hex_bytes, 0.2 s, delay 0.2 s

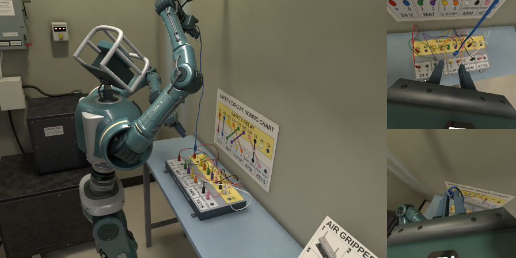R 11 179 1323, 51 53 67, 80 -1 -60, 12. L -28 634 1339, 57 82 4, 6 0 -100, 36. Base. Camera 1774, 1 42 91, 100 -3 0

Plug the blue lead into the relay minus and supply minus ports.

800800800800800800FF281E82B990800800800AC2800800800
